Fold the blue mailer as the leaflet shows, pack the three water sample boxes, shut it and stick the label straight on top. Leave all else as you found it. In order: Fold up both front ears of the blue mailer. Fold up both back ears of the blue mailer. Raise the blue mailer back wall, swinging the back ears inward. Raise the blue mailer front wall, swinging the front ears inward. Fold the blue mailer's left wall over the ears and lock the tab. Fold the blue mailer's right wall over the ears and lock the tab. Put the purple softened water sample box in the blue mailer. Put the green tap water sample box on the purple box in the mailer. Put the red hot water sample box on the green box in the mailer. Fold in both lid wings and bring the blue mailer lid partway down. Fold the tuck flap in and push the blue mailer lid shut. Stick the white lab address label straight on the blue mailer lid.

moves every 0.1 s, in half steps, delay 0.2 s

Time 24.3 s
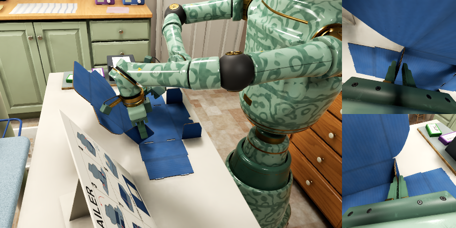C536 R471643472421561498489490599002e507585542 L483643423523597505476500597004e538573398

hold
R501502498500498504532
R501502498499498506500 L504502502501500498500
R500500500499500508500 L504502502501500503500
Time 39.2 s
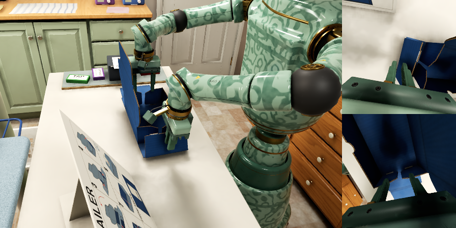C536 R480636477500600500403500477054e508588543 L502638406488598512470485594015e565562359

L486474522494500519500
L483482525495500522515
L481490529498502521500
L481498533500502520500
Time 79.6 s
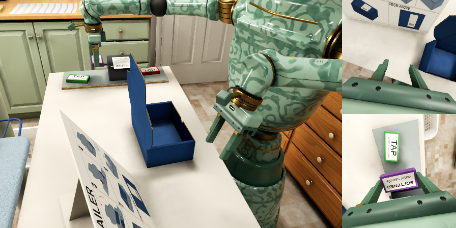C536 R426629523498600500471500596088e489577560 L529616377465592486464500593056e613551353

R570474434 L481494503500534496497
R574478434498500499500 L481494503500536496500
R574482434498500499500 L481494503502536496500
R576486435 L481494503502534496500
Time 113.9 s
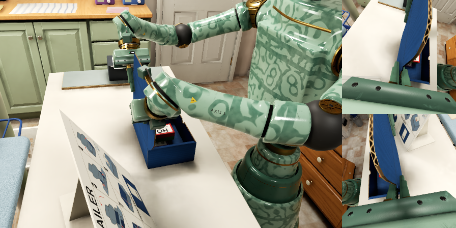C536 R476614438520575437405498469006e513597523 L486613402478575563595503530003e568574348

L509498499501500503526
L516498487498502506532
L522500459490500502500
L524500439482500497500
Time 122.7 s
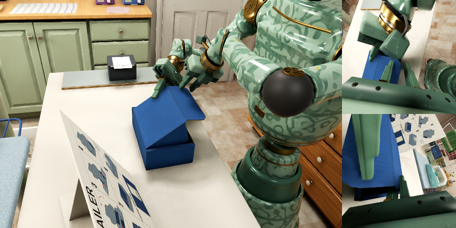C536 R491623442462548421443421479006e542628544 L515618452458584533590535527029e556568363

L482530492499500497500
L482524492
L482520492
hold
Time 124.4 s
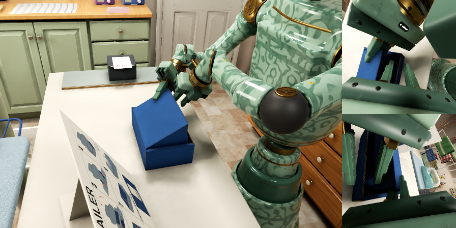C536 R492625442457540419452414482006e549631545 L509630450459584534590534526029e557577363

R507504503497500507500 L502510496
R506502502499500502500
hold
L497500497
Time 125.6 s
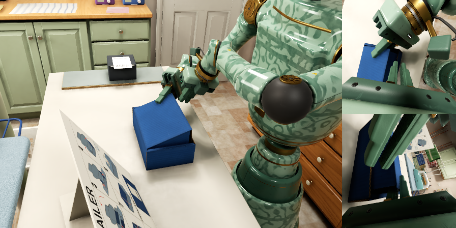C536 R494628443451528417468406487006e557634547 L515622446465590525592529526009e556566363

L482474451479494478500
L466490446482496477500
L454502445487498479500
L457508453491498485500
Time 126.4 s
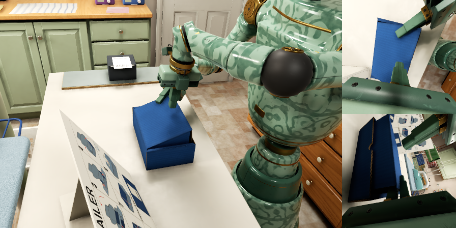C536 R494628443451528417468406487006e557634547 L504619428488599504596510528000e554558367

hold
L508512501499502502500
R502504501501500498518 L514526502
R502506501 L514528504499500502500
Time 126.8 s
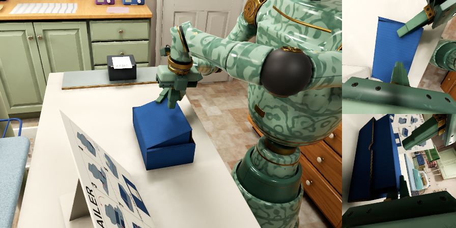C536 R494628443451528417468406487006e557634547 L503619428488599504596510528000e554558368

R504506502 L510520502
R502502510 L506514501
R502496520 L504510500
R503494538
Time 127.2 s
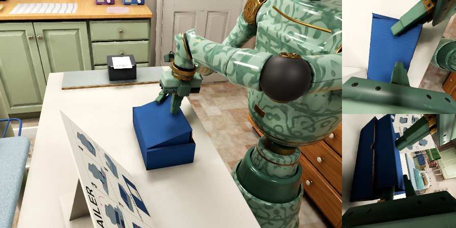C536 R494630444451528417467406487024e558634548 L506624428487599504596511527000e554561367

R504492552
R506492557 L502502501
R504492561498500499500e514464563 L502504501
R498488565490504493500e521462563 L502506501
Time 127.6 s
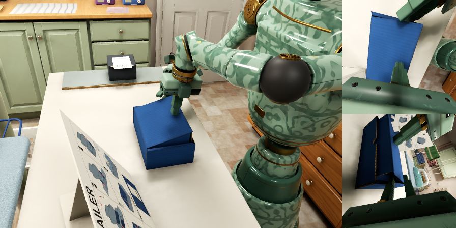C536 R495628454451528417467406487024e559629559 L506625428488599504596511527000e554561367

R490484570480508485500e524460560 L502510501
R486482562470514478500e529470545 L504514500
R484482548464518473500e533488525 L506518501
R483480539460518472500e535504509 L506524501
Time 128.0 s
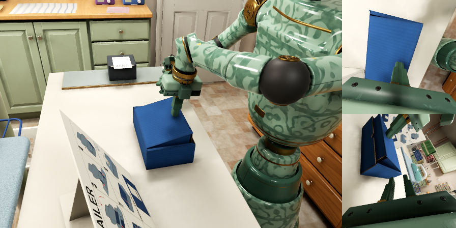C536 R494626467450524417460408498024e563622570 L506627428488599503596511527000e554562367

R485480535460518472503e536512498 L504526500
R484482532462518473500e537520490 L504524502
R485482530462520473500e538524484 L502520501
R485482530462520471500e541530476 L502518501
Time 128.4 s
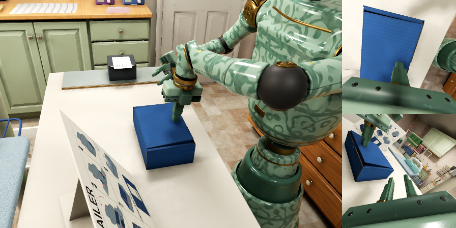C536 R490622476442511419443423530027e570621573 L507632428488599504596511527000e554565366

R486482533462518471500e542534468 L501510498
R486482533460518472500e541536461 L499492493502500501500
R484482532460520472500e540540452 L496476485503502503500
R485482530462520471500e538540442 L494454469506502507500
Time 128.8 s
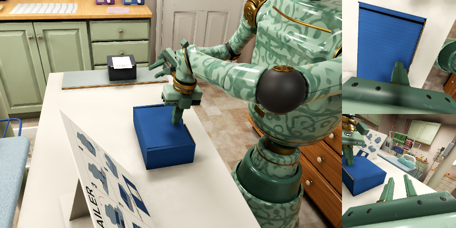C536 R486617484431502427435454560027e581629567 L507634428487599504596511527000e554567366

R487484531462518471500e534538436 L496440455509502508500
R486484533462518473500 L502448440510502507500
R484484532462520473500 L509466428510500507500
R484484532462520473500 L514476421508500506500
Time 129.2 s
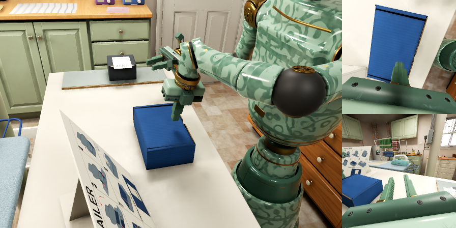C536 R483614491422498438438489578027e588637554 L507623418482598510595515526000e561563356

R486484533462518473500 L518480418508502506500
R486484533462518471500 L517484420507502503500
R485486535461520470500 L516486426507502503500
R485488535460520472500 L512488446506502502500
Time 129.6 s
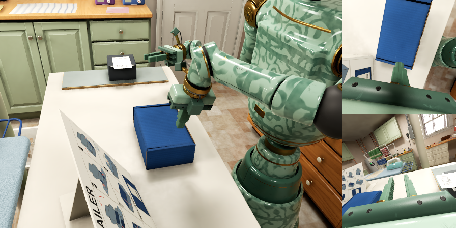C536 R479611498414500450451525584027e590643539 L510619401478596517595517527000e575564342

R486486533462520473503 L508492466504500502500
R485488535462518471500e470508437 L503496484
R487488536462518471500
R488488534461520470500
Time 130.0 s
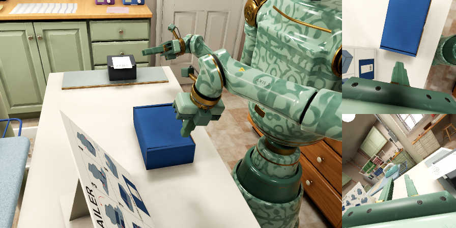C536 R476608505408506460469554579030e588645528 L511617392477595520595518527000e582565337

R488488532460520472500
R488486534460520472500
R488488534462518471500
R488490532464518472500
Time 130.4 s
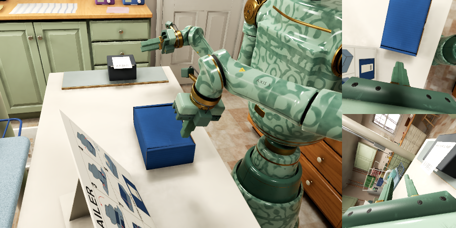C536 R474606512406516470494579561030e579645517 L511617392477595520595517527000e582565337

R490490528465518474500
R493492521474514480500
R494494513483508488500
R499496508492504494500
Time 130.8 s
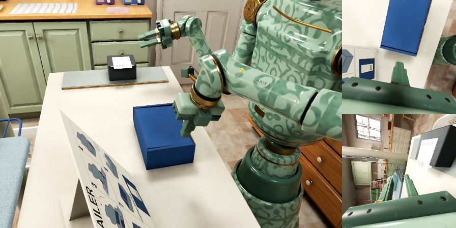C536 R471604518407528476518591538030e567643513 L511617392477595520595517527000e582565337

hold
hold
R500500500
R500502500
R500510500497500503500
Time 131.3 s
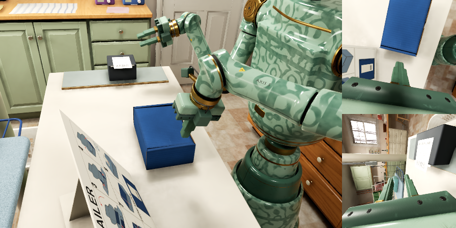C536 R470603520408531477522592532030e563642513 L511617392477595520595517527000e582565337

R498522499491500507500
R498540499486500512500
R498556499481502514500e572512485
R497562501478504517500e579512508
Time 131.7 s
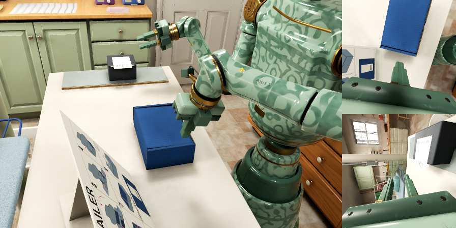C536 R470608519406525475518595526030e570643511 L511617392477595520595517527000e582565337

R497562501478504517500e577510529
R497564501478502517500e567506536
R495562502479502517500e553502543
R480552500483504514500e522500535
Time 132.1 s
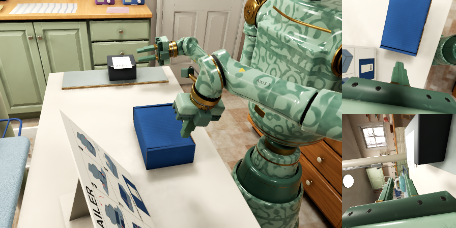C536 R469621519404512475509599512030e582645513 L511617392477595520595517527000e582565337

R463538495487502510497
R455520489
R457506488497500501500
R470500494
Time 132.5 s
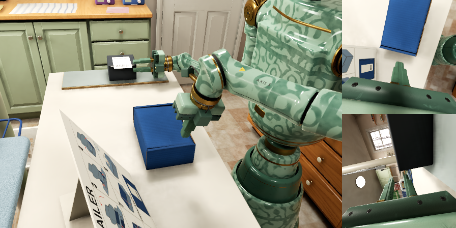C536 R462631518403500476500600500027e585646521 L511617392477595520595517527000e582565337

R482498497
hold
R498498499
hold
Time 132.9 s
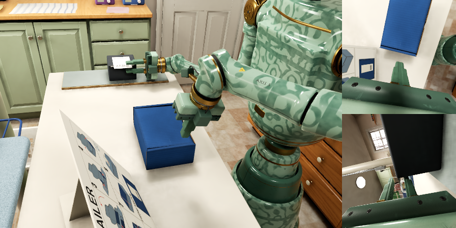C536 R457631517403500476500600500027e581645520 L511617392477595520595517527000e582565337

R502498501500500500473
R502500501
hold
hold
hold
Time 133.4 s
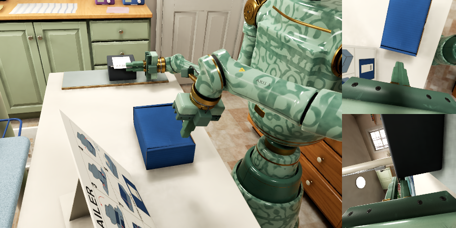C536 R457632517403500476500600500000e581645520 L511617392477595520595517527000e582565337

hold
hold
hold
R508484501
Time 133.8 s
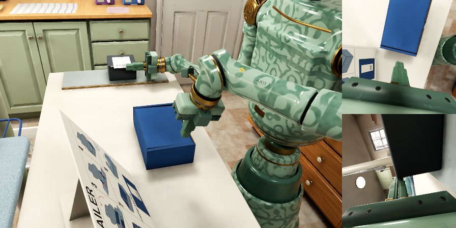C536 R457631517403500476500600500000e581645520 L511617392477595520595517527000e582565337

R521468502
R541452500500496500500
R554442491500490500500
R554448460500476500500e526500524
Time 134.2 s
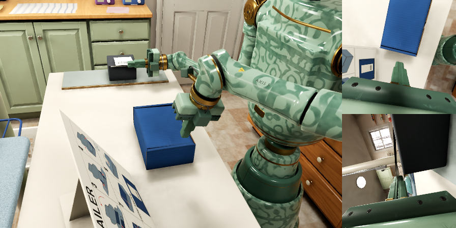C536 R460627517403500475500600500000e581645519 L511617392477595520595517527000e582565337

R549462427500460500500e516498548
R548470409500452500500e505494563
R547474407500450500500e496492566
R546478409500448500500e484490563
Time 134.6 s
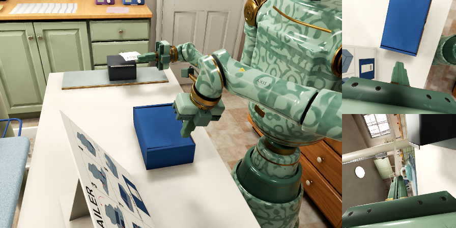C536 R472617507410500456500600500000e587645524 L511617392477595520595517527000e582565337

R545480411500450500500
R545482411500450500500
R545486411499448502500
R547492411499448502500e451490527
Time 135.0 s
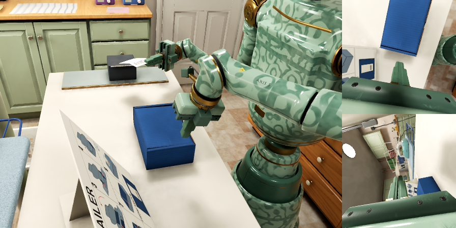C536 R481612487432500427501600500000e584643536 L511617392477595520595517527000e582565337

R546496413500450500500e447492512 L499498502
R546500413501450498500e444490504 L492498509498500499500
R545506415500450500500e441488494 L480498522496500498500
R545512415500450500500e440490483 L462500538493500495500
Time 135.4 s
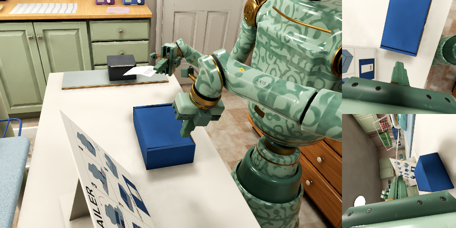C536 R491611468463500407500600500000e575641542 L511617393477595520595517527000e582565337

R546518413500450500500e438490473 L447498551491498492500
R543524414500450500500e440490463 L443498556489498491500
R544528419500452500500e443488456 L445498557490498493500
R539534430502460501500e455490457 L453498549492500494500
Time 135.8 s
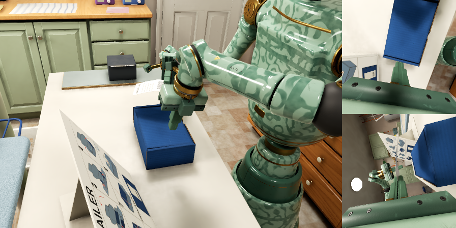C536 R501614450499500400500600500000e563640538 L502617402482597514595514527000e571563345

R529540447502470501500e469494461 L461496540492500494500
R517536470500482500500 L473496528
R507524490500492500500 L484498517496498498500
R503512497 L494500508
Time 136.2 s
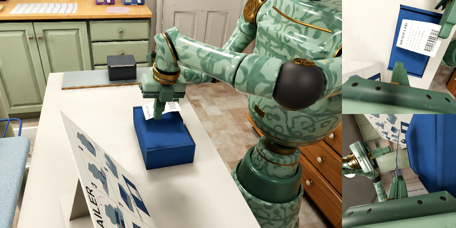C536 R508621436526500403500600500000e553638529 L492617412487599508596511526000e558561361

hold
hold
R500500500
L501498503
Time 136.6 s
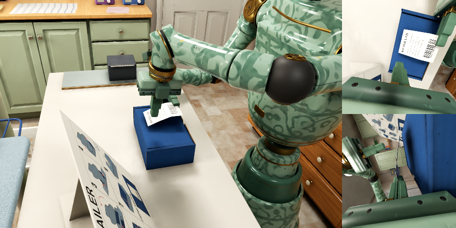C536 R509624435527500404500600500000e553638527 L491617413487599507596510527000e555560365

R496506498501502498500 L497502512
R493510497 L493508525
R494518498501502498500 L489518545502502501500
R498520499503502497500 L485528559
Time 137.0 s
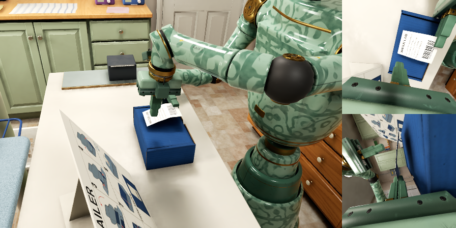C536 R508625435527500404501600500000e553638527 L490618416487599507596510527000e554561367

R500522500506500496500 L484540556
R500520500509500495500 L489548545
R500514500511500494500 L493544525
R503508499511500494500 L499534508
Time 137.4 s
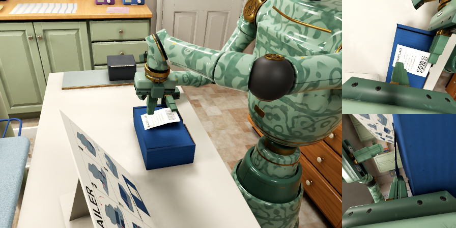C536 R507630435526503404503600504000e553638527 L487625426487599508596510526000e550565375

R501504498509500495500 L502526501
R500502500505500498500 L501520498
R500502500503500499500 L500516500
L502514501
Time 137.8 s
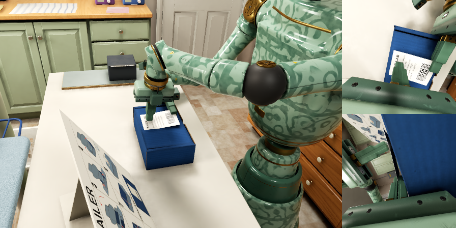C536 R507631434526509404507599511000e551637528 L486633428487599508596510526000e549570378

L502510501
L502512501
L502514501
hold
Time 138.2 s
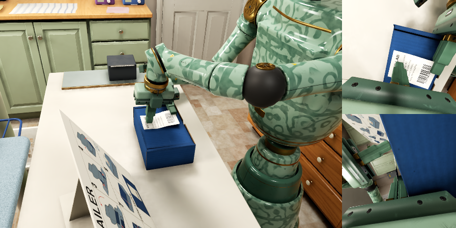C536 R507632434526509404507599511000e551637528 L486634429487599508596511526000e549571378

hold
R502492501500500500515 L502510501
R502488501 L502508501
R500492511
